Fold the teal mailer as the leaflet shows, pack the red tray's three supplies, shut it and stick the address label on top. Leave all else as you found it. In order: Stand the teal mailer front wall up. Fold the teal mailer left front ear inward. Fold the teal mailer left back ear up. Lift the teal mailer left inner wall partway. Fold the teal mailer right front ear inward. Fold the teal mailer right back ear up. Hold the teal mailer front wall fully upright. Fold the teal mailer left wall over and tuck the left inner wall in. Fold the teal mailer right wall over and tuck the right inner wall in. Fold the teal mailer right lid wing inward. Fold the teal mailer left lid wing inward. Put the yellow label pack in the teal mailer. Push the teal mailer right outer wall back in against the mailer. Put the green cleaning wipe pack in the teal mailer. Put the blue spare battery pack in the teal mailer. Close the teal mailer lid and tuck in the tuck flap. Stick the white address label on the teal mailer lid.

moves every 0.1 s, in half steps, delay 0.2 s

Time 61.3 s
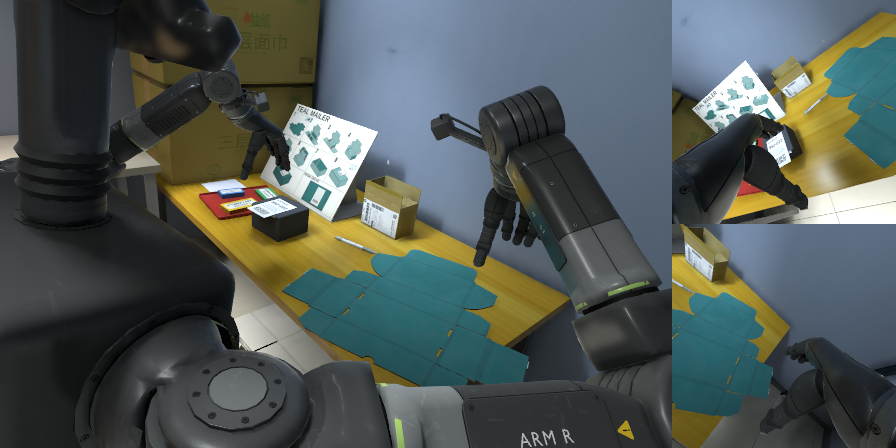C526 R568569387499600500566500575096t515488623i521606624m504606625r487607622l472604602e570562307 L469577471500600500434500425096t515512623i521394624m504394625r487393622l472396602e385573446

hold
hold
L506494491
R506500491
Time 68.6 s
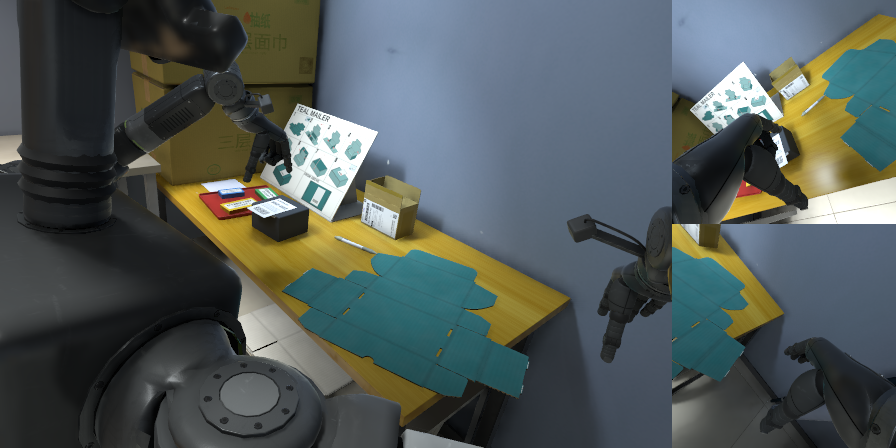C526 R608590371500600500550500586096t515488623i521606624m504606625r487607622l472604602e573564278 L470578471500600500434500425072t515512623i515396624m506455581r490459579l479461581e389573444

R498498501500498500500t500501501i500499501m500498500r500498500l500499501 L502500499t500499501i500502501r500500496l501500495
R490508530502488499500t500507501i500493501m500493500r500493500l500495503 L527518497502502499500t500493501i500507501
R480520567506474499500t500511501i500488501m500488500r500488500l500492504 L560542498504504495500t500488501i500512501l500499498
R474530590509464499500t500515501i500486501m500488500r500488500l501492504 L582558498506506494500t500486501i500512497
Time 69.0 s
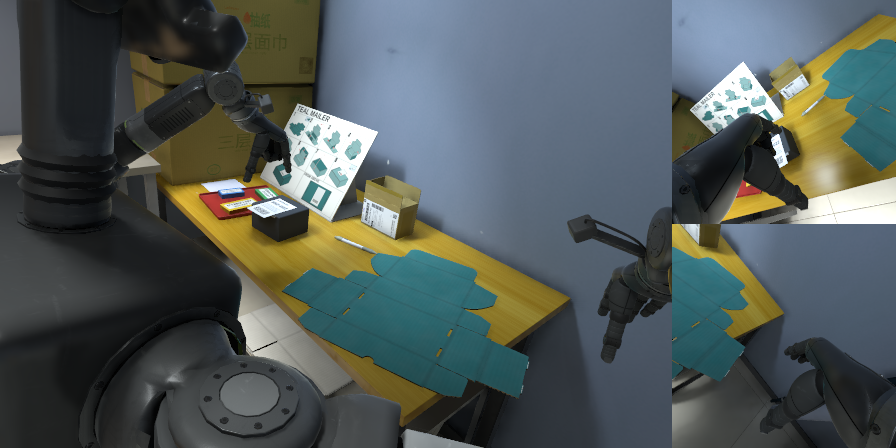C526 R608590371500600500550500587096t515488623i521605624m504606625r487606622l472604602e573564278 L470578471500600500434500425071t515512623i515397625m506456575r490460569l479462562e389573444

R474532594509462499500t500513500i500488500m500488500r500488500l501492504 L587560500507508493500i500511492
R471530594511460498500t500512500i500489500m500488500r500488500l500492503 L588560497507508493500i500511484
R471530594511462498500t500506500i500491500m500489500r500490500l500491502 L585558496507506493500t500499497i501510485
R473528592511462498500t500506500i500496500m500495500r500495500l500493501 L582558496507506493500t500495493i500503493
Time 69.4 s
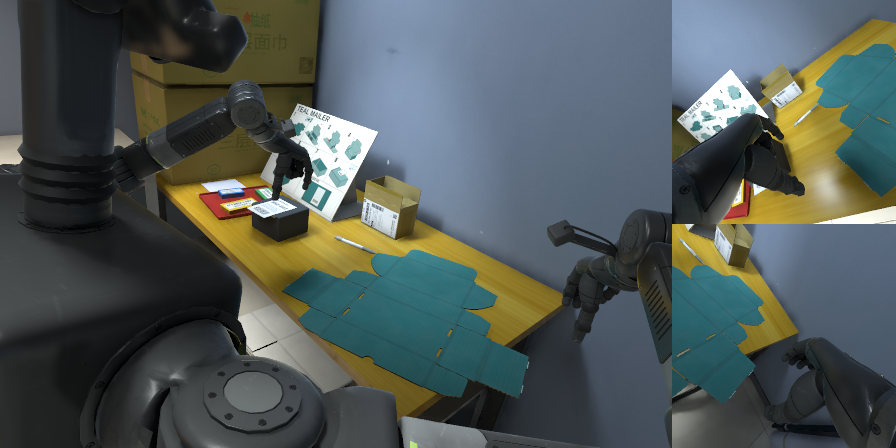C526 R604595387500600505530496595071t515504624i521589626m504591625r488591622l473594607e574567290 L485588471503600503431504428047t515497626i515413622m506457574r490460567l479461560e397579444

R473528592510462496500t500502500m500500499r500497500l500495500 L583558497507506493500t500489485i500502497
R473530592510462496500t500511499i500496499m500498499 L583560497506508491500t500489484i500501499
R473530592509462499500t500501500i500499500m500498500 L585560496506508491500t500493494r500500499
R476536581509466499500t500507500i500495500m500497501 L574564498506506494500t500494502i501509498m500500498r500500498l500500498
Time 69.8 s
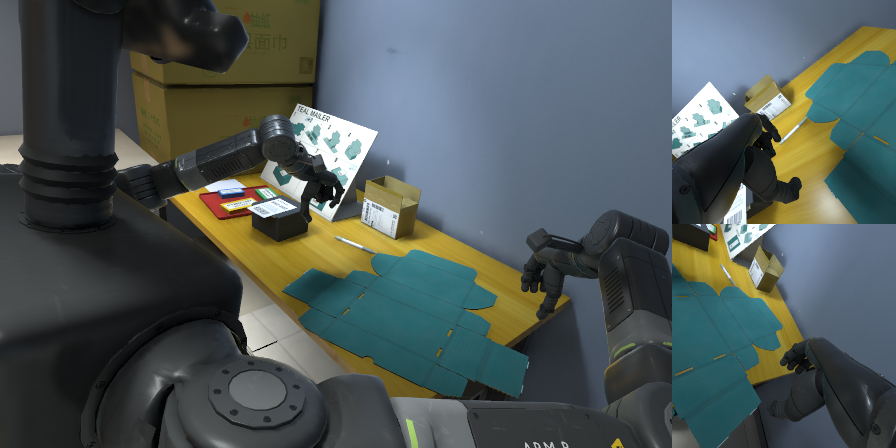C526 R598602407499599511502489599055t515512624i521581626m504582625r488582622l473584609e571572308 L503601471508599507428511432035t516490618i516422609m506457574r490460567l479461560e409586443

R480546567508470497500t500496500i500501500m500500501 L558566499506504494500t500500498i500501500m500500501r500499500l501500500
R484564543505480497500t500497500 L537574498t500499497i500503499m500500499r500499500e519530486
R489574521 L515578498t500502496i499495501m500500501r500500501l500500501
R498556504 L503556498t500501498
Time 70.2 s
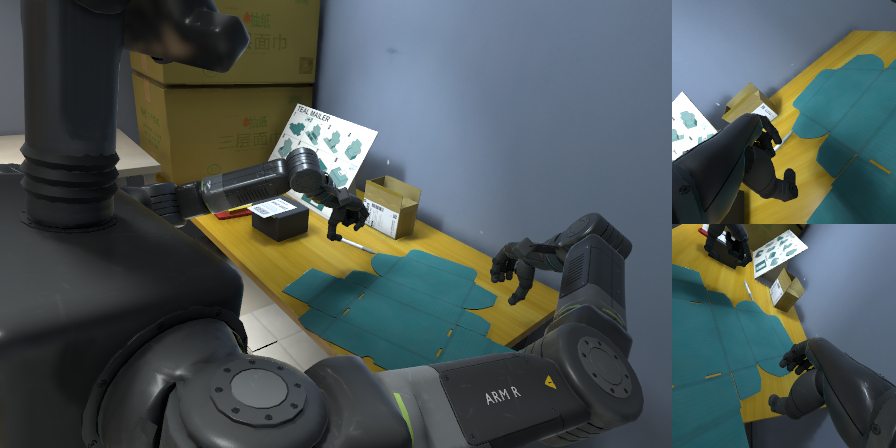C526 R594610424496599516478484596046t515517624i521578625m504580625r488581622l472583609e564574329 L519614471512599510425516435024t516481611i517428607m506457573r490460565l479461559e419593440

R499524498
L499500498i500499500
hold
hold
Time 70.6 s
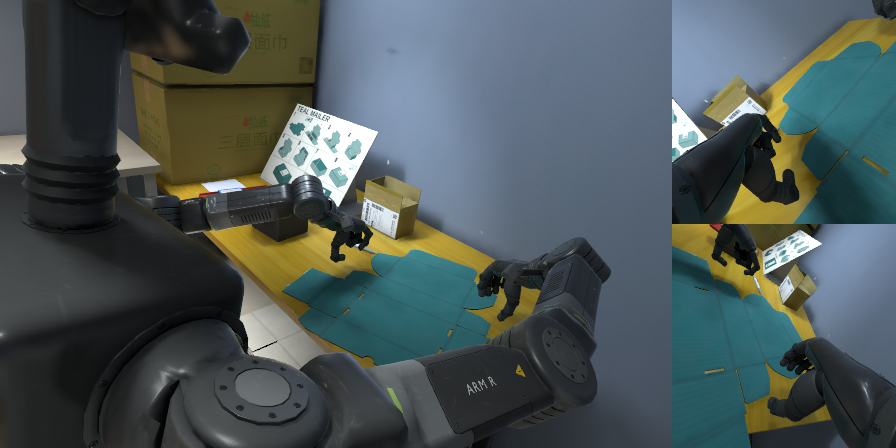C526 R593621428496598517474483595051t515514624i521580625m504581626r488581622l472583609e560578334 L521626471513599511425517436028t516483607i516423608m506457574r490460566l479461560e419597438

hold
hold
L499496498
L499494498
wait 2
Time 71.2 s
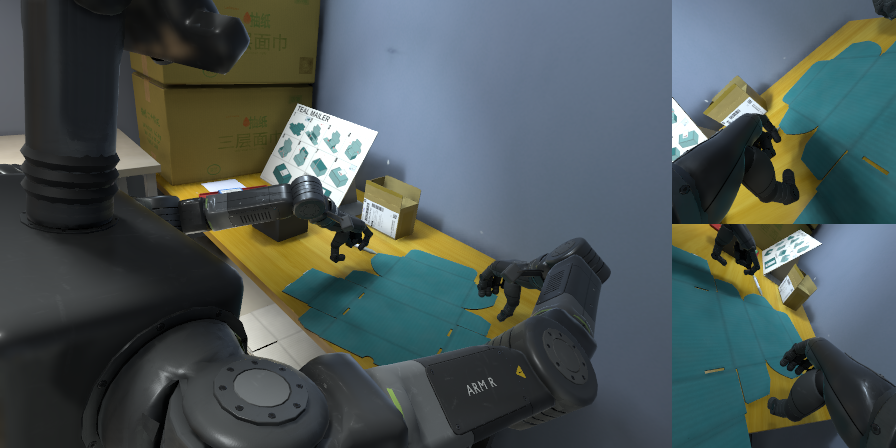C526 R593621428496599517474483595051t515514624i521580625m504581626r488581622l472583609e560578334 L521626471513599511425517436028t516483607i516423608m506457574r490460566l479461560e419597438

hold
R500526493 L501526494
R504552491 L505554492500502500500
R502558492 L505560492
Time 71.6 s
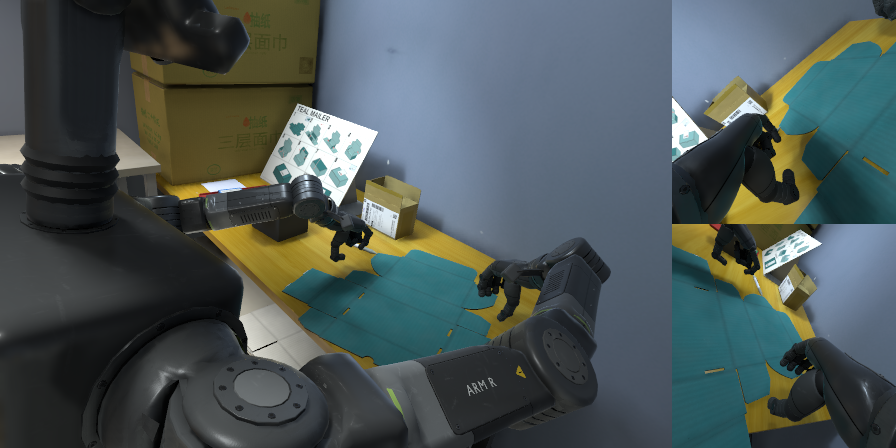C526 R593623427496598517474483595051t515514624i521580625m504581626r488581622l472583609e560579334 L521627471513598511425517436028t516483607i516423608m506457574r490460566l479461560e419598438

R501538497 L501538497
R496518498 L499516498
R497508495
hold
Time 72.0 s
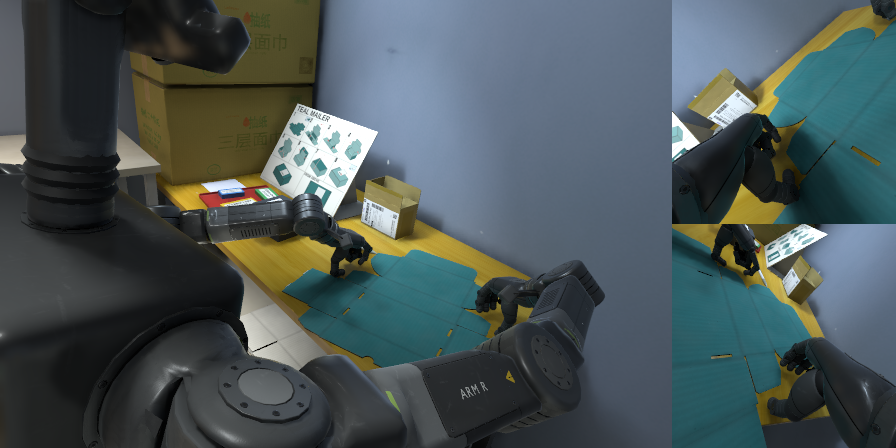C526 R594631427496598517474483595051t515514624i521580625m504581626r488581622l472583609e558582336 L522636470513598511425517436028t516482607i516423608m506457574r490460566l479461560e419601436

hold
hold
R485506495t501498501e511512476 L503502486t501501500
R473504491e519520459 L507502474
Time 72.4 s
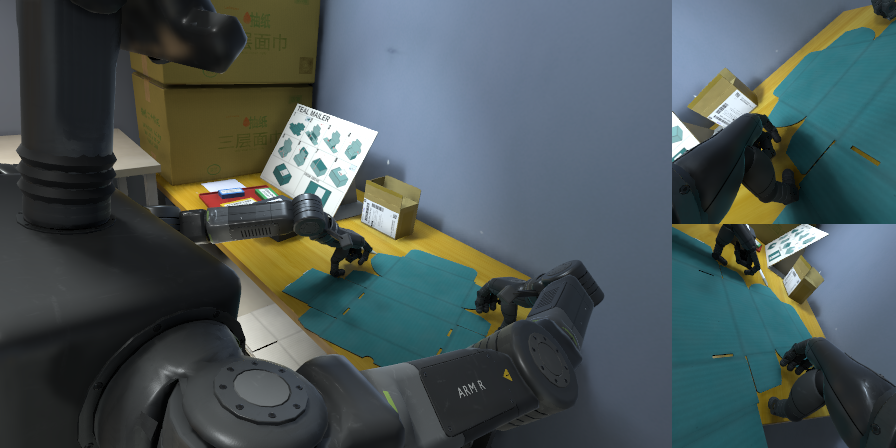C526 R594631427496599516474483595051t515514624i521580625m504581626r488581622l472583609e558581336 L522636470513599511425517436028t516483607i516423608m506457574r490460566l479461560e420601436

R469504481501492502500e518520461 L505502471
R476504473501484502500t504498501e510514475 L500500477
R480506468501478502500t505498500e507510484 L496500482
R481506467501476502500t505496500e507508484 L497502481t502501500
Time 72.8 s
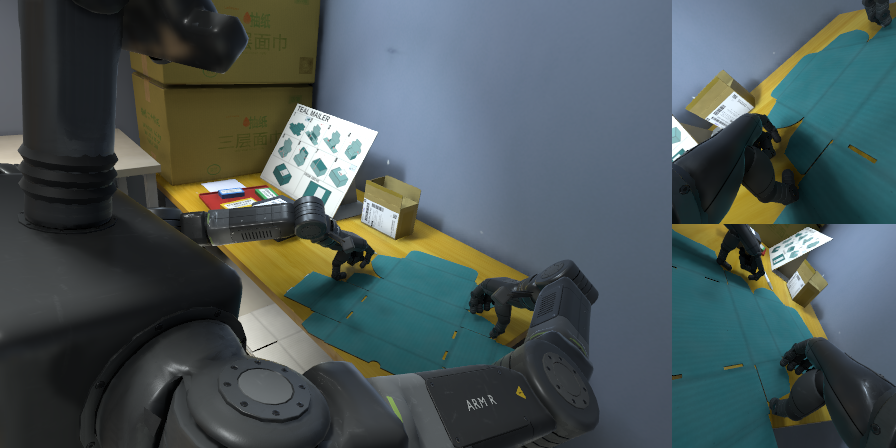C526 R590631425496599516471483594050t512515624i521580625m504581626r488581622l472583609e560584330 L523636466513599511425517436028t515483606i516423608m506457574r490460566l479461560e420602435

R478506457501478502500t506496500e511514469 L495502477
R474506448500480500500 L495502470
R473506439498482501500t505496501 L494502468
R473504439499482503500t504496501 L495502465t502501500
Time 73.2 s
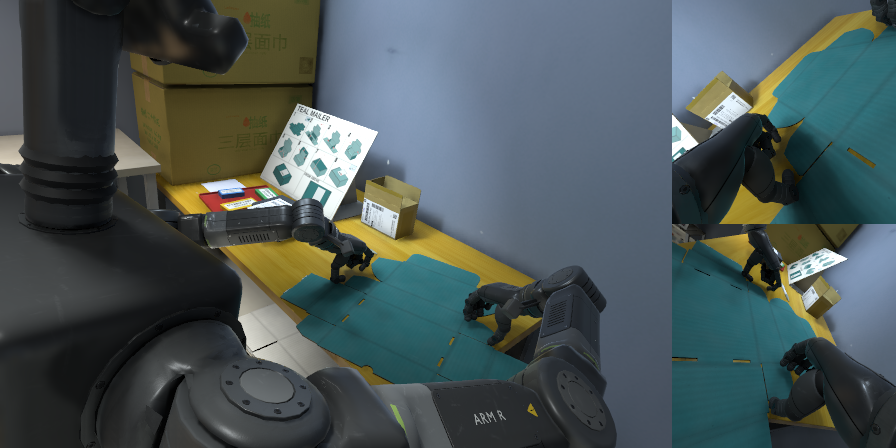C526 R585631416493598516455483588050t515515624i521580625m504581626r488581622l472583609e564586322 L522636462513599511425517436028t515483607i516423608m506457574r490460566l479461560e419603435

R472504440499482503500t504495501 L494502468
R471504443501482502500 L494502468
R471504443499480503500t502497500 L494502468
R471504443499480503500t501498500 L493502467
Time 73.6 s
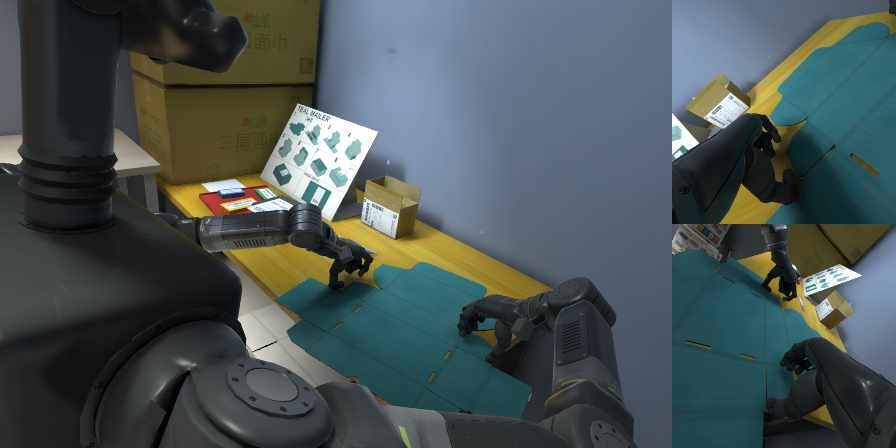C526 R580631406491599515446483582052t517513625i521580625m504581626r488581622l472583609e566588314 L521636457513599511425517436028t516483607i516423608m506457574r490460566l479461560e418605434

R476504451498480501500 L495502473
R480504461500478500500t500499500 L495502477
R483502468501476502500 L496502482
R484496470499478503500t500500499e504494495 L497498483e498498501
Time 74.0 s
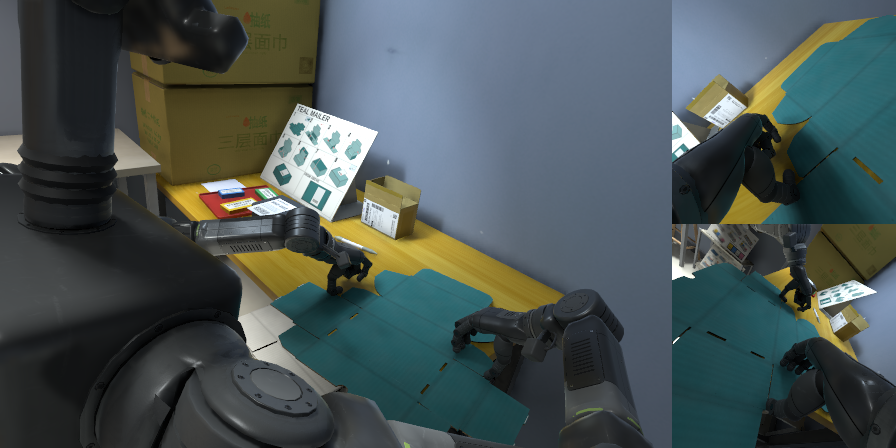C526 R576632396489599513435483574054t517511625i521580625m504581626r488581622l472583609e567590305 L520636451513599511425517436028t516483607i516423608m506457574r490460566l479461560e417606433

R490474480498486501500 L496476493t501500500
R493452493t501501500 L495452496
R473456505497500495500t500501500 L491448475502496496500
R444478512492500491500t499502500 L483466442506494494500t499500500
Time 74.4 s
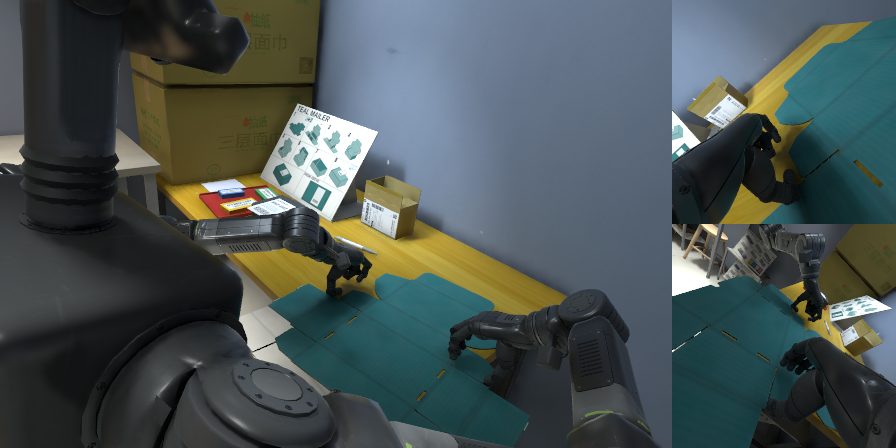C526 R573629392487598512426483565054t516511624i521580625m504581626r488581622l472583609e568589303 L520633449513599511425517436029t517483607i516423608m506457574r490460566l479461560e417606433

R421496517488500489500 L477482415506494494500
R411502520488500489500 L476490402506494494500
R408506522490500488500e498496520 L477492396507492493500e515526479
R414506521491500489500 L477492396507492493500
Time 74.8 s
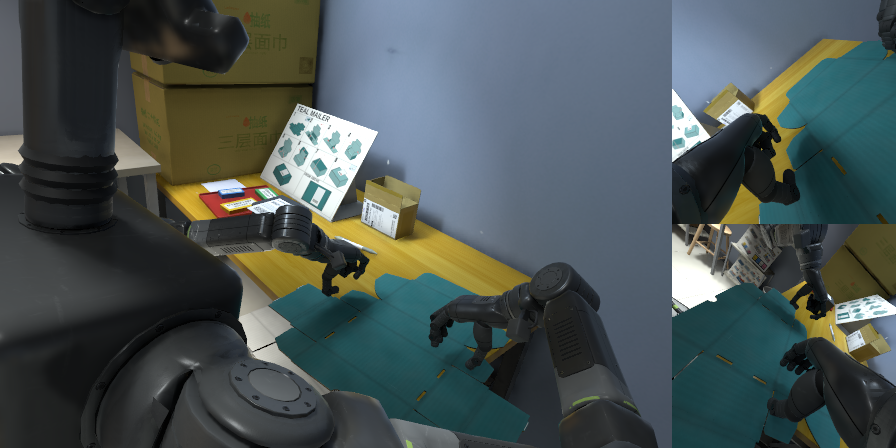C526 R562625394493600506425491566052t515513624i521580625m504581626r488581622l472583609e569587303 L517627437516598514428522434028t516483607i516423608m506457574r490460566l479461560e417607433

R445502511493500493500 L477492396507492496500
R478500502 L477492396507492496500
L479492395506492494500
L479494400507492493500e547528459
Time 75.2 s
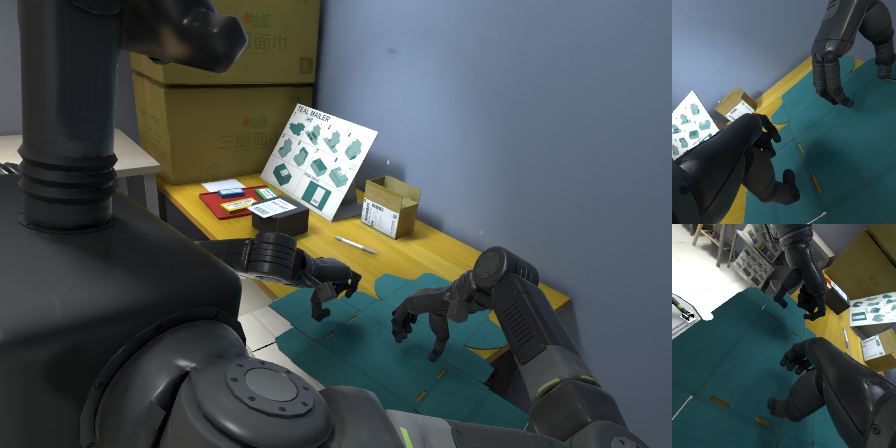C526 R548626397500600500425500566052t515513624i521580625m504581626r488581622l472583609e568587307 L512625413521596521434530431028t516483607i516423608m506457574r490460566l479461560e423615425

L480500401507494493500e547524459
L482506407509498492500
L486514410510500494500
L487516419510500494500e520544433
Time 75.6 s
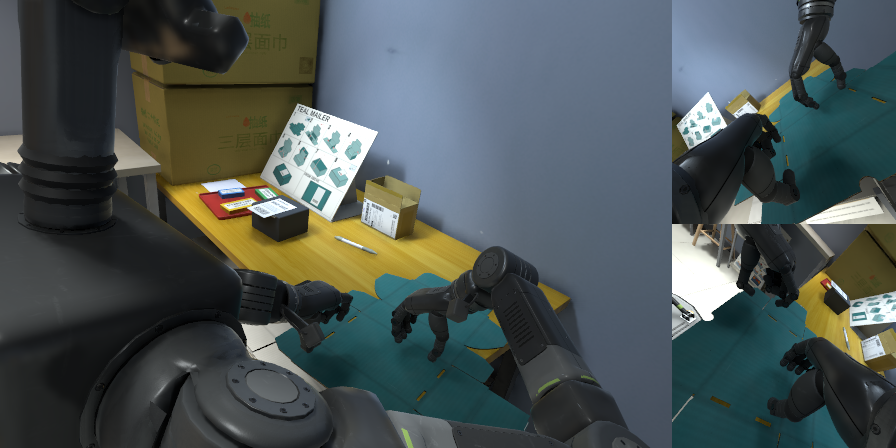C526 R548626397500600500425500566052t515513624i521580625m504581626r488581622l472583609e568587307 L509625396525593526438536430028t516483607i516423608m506457574r490460566l479461560e430619419

L493510448e505538445
hold
L499500498
hold
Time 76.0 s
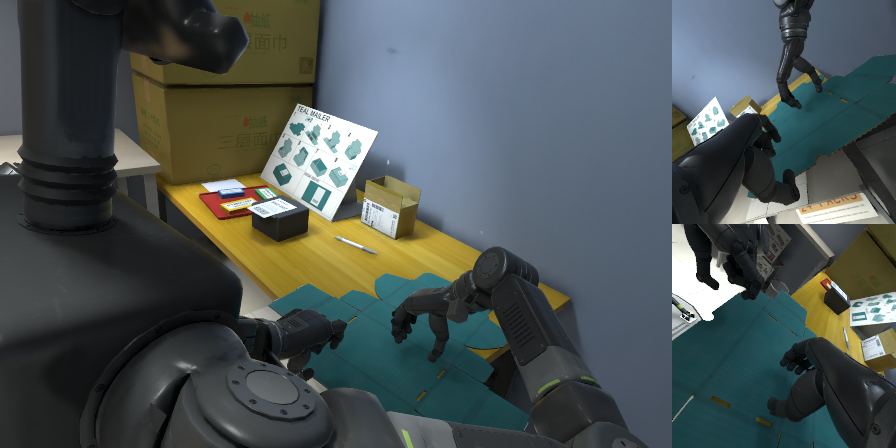C526 R548626397500600500425500566052t515513624i521580625m504581626r488581622l472583609e568587307 L507627382528591532440542432028t516483607i516423608m506457574r490460566l479461560e434626407

hold
hold
R504518495498498497500 L504514495504498495500e487514487
R509536492497496495500 L509532492507498493500e476526473
R505540492497496495500 L512544490509498492500e470532464
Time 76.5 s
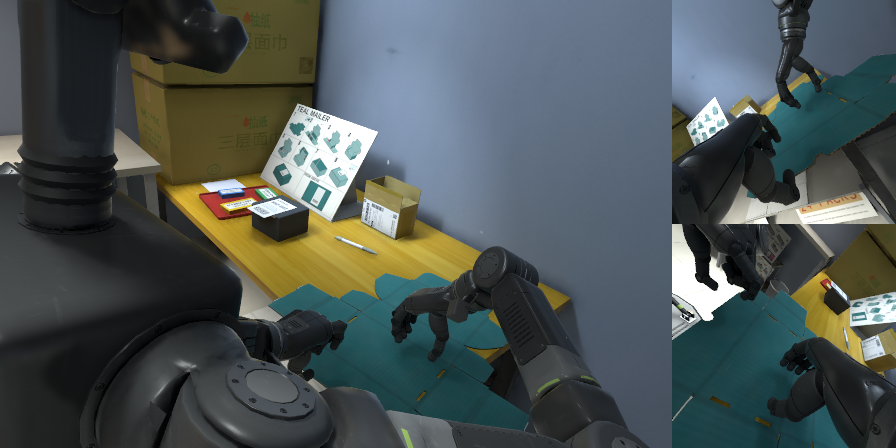C526 R548626397500600500425500566052t515513624i521580625m504581626r488581622l472583609e568587307 L507627382528591531440542432028t516483607i516423608m506457574r490460566l479461560e434627407

R501530497 L514542491509498492500e470528464
R499520498 L511534498506498494500e477516479
L510524508
R501520497i500502501 L519510523
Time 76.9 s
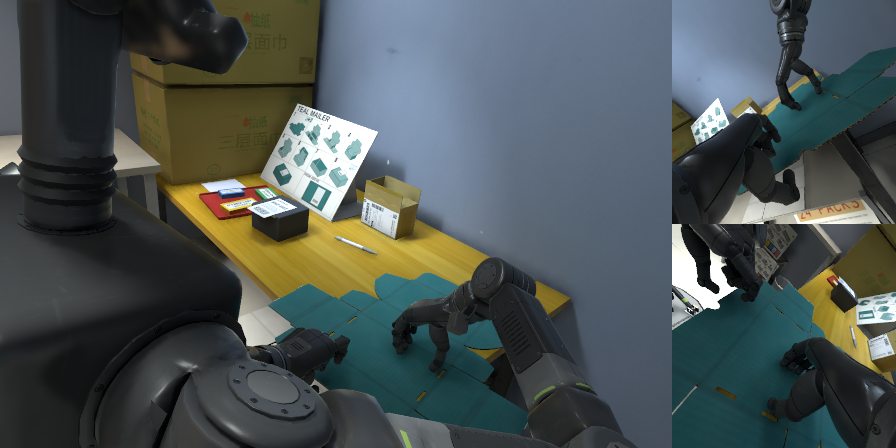C526 R550632396502600499424502565051t515513624i521579625m504579625r488581622l472583609e567589307 L510636381532587538443549434028t516483607i516423608m506457574r490460566l479461560e428633399

L527496532
Ri500503501 L521476527497500502500
L510458515493500504500
Rm499503501 L507448512489500509500
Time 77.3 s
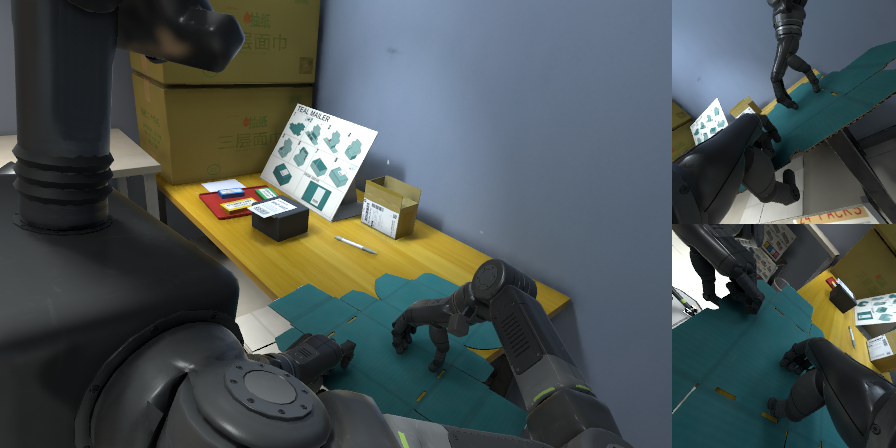C526 R550632396501600500424501564050t515513624i521579625m504579625r488581622l472583609e567589307 L514638384532587538444550434028t516483607i516423608m506457574r490460566l479461560e428632401

Ri500504501 L513446518484500512500e544482506
L521450527480500517500t499498499
L530452536478500518500
Ri500504501m500503501 L535460544480500517500t500497498e549466519
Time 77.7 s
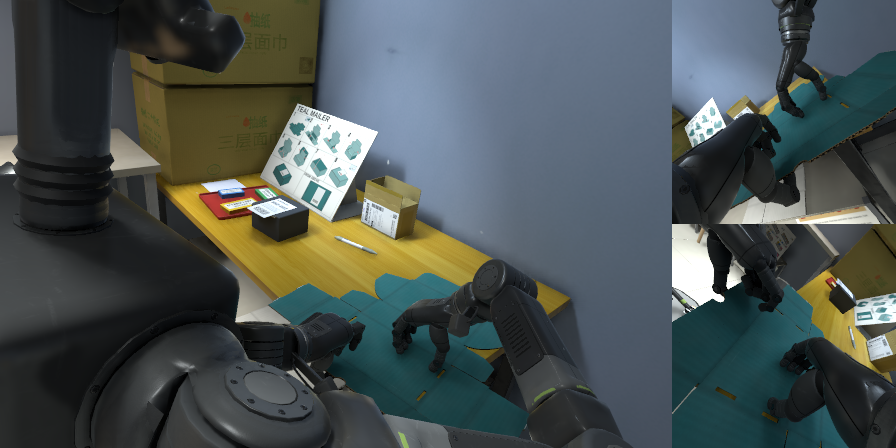C526 R550632396501600500424501564051t515513624i521579625m504579625r488581622l472583609e567589307 L516630387527591532441541431030t517485608i516423608m506457574r490460566l479461560e434630401

L539472547482500513500t500497498e541466524
L541486550484500512500t500497498
Ri501504501 L541502550486500511500
L537512548491500508500
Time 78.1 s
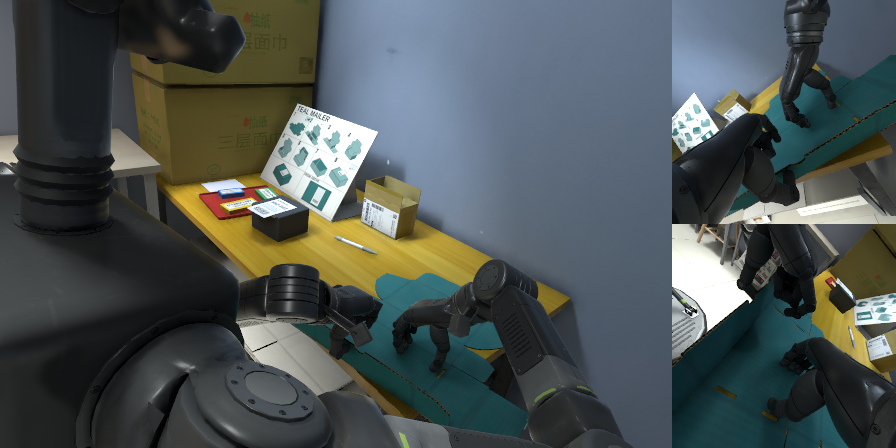C526 R550632396501600500424501565051t515513624i521580625m504580625r488581622l472583609e567589307 L522623394516597519437524426029t516484607i516423608m506457574r490460566l479461560e443624404

Ri501505501 L530518540t500498498
L521520529
L514518522
Lt499499499
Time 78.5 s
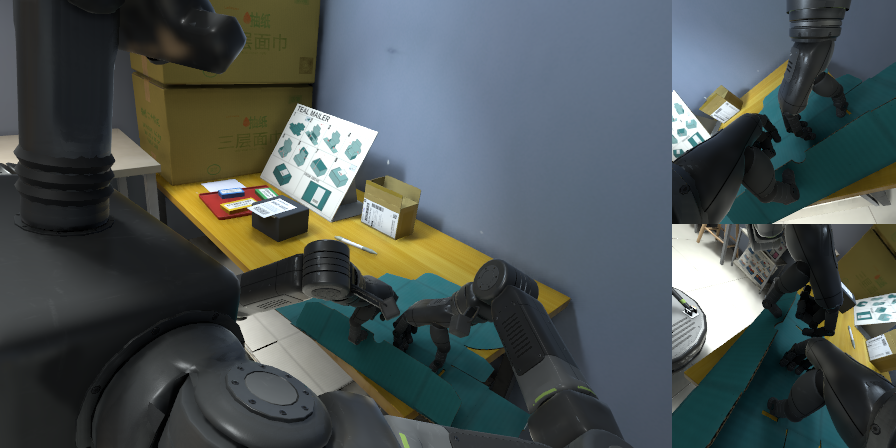C526 R550632396501600500424501565052t515513624i521580625m504580625r488581622l472583609e567589307 L530625403510599512435515425027t516482606i516423608m506457574r490460566l479461560e446621406

L504508510
Lt500499499
L499504506t500500499
L489490493
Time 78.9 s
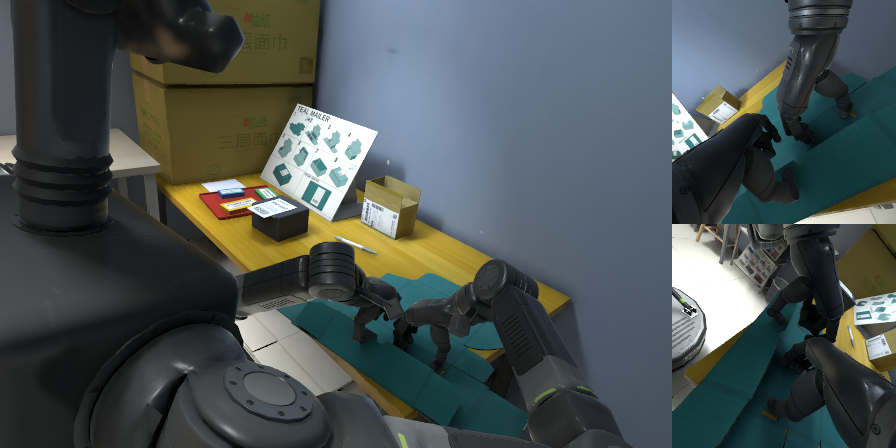C526 R550632396501600500424501565052t515513624i521580626m504581625r488581622l472583609e567589307 L531626405510599512435515425027t516482606i516423608m506457574r490460566l479461560e446621406

L477478479502498499500
L464474461507498493500e493504497
L455480451513500487500t500501500e483512496
L455502451514500489500e474520493
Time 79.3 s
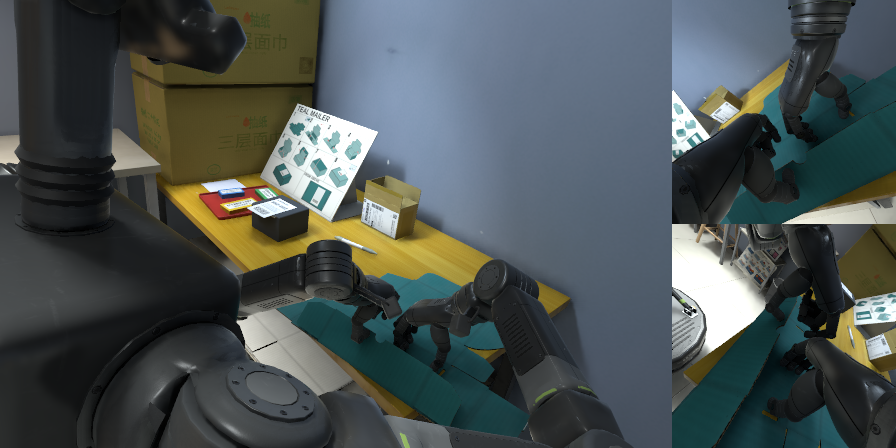C526 R550632396501600500424500565052t515513624i521580626m504581625r488581622l472583609e567589307 L529624403510599512436516425027t516482606i516423608m506457574r490460566l479461560e447621406

L462520458512500490500e470530479
Rm500501500 L476518473t500501500e477524479
hold
Ri501505500
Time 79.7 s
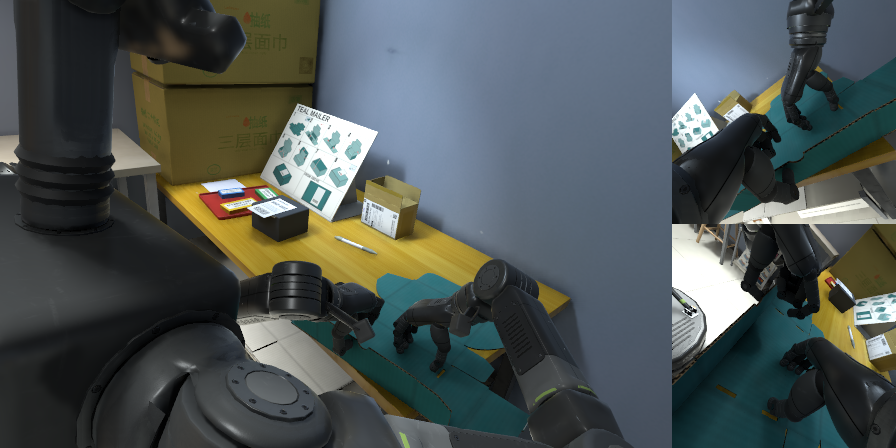C526 R550632396501600500424500565052t515513624i521580626m504581625r488581622l472583609e567589307 L521624393519596522438529427027t516482606i516423608m506457574r490460566l479461560e441626403

L498500501
hold
Rm500500501
hold
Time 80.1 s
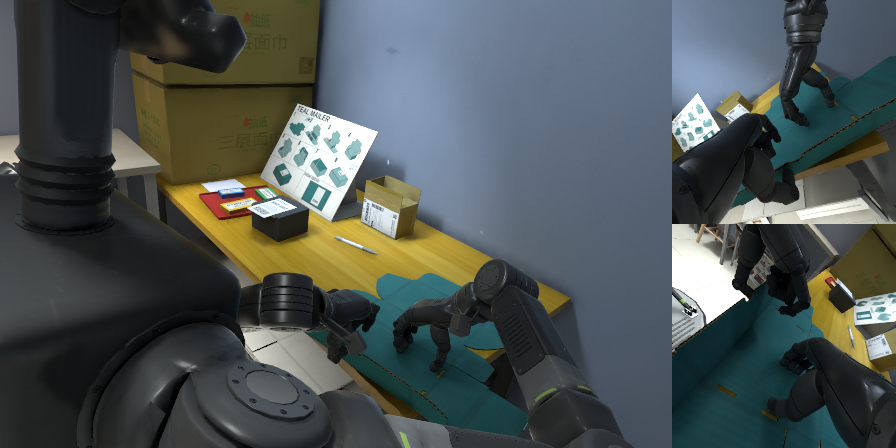C526 R550632396501600500424501565052t515513624i521580625m504581625r488581622l472583609e567589307 L520624392519596522438529427028t516483606i516423608m506457574r490460566l479461560e441627402

L497500502
hold
Ri500505501
Rm500500501
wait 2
L478508518504512495500
L457514534508526490500
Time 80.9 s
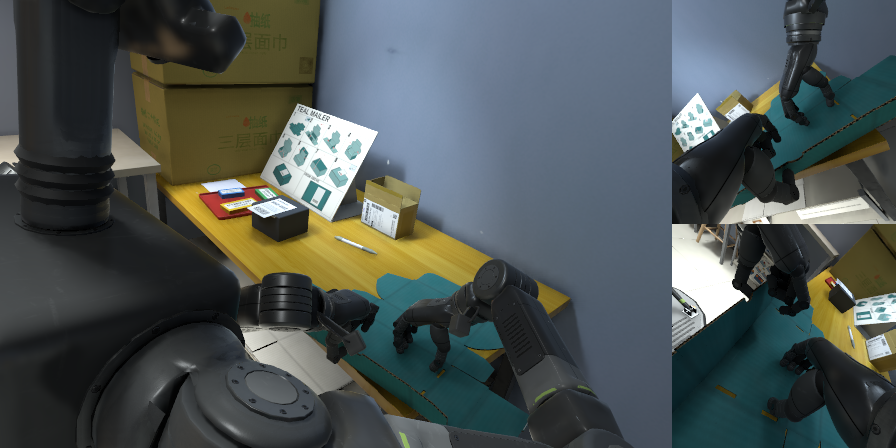C526 R550632396501600500424501565052t515513624i521580625m504581625r488581622l472583609e567589307 L520624392519596522438529427028t516483606i516423608m506457574r490460566l479461560e440627402

L441518542509532487500
L443516541509532487500
L445518540509532487500e361472561
Ri500506500 L445516540509534487500
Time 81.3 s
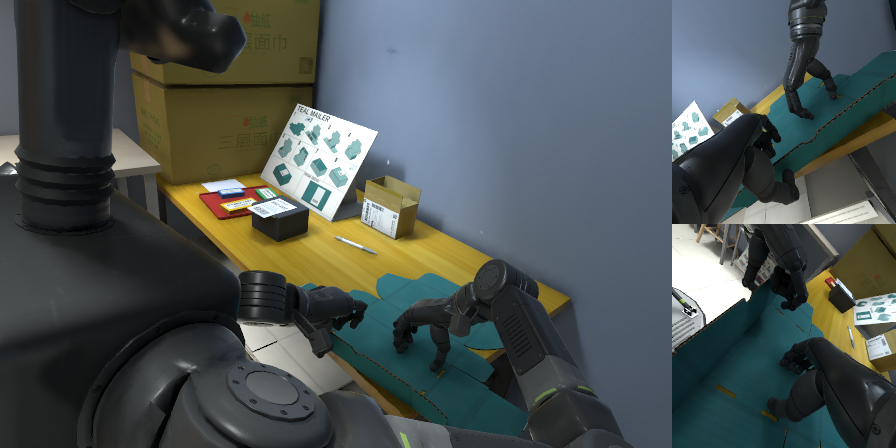C526 R550632396501600500424501565051t515513624i521580626m504580625r488581622l472583609e567589307 L514626398527593523430536438028t516483606i516423608m506457574r490460566l479461560e425628410

L443518541509534487500
Ri500507500 L450516541506532487500
L474510538505534490500
L503500538503534493500
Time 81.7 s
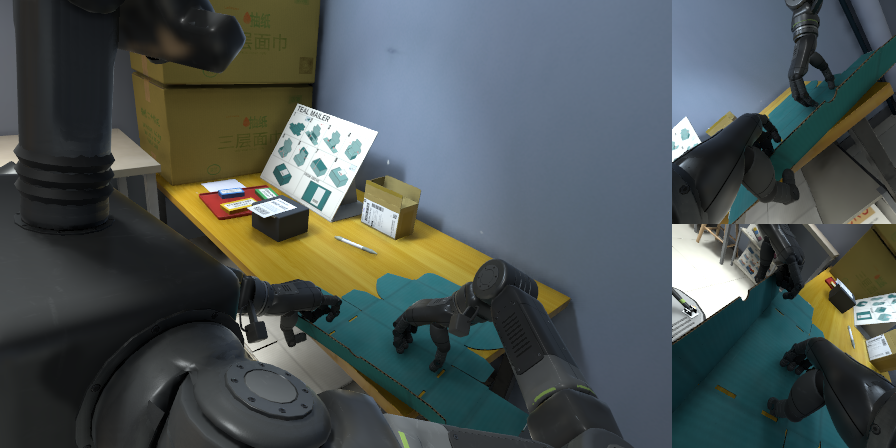C526 R550632396501600500424501565051t515513624i521580625m504580625r488581622l472583609e567589307 L503630406540589521421546458028t516483606i516423608m506456574r490460566l479461560e396620421

Ri501507500 L528490537498536501500
L541482536495536508500
L544482524496532512500
Ri501507501m500500501 L538486512495526515500
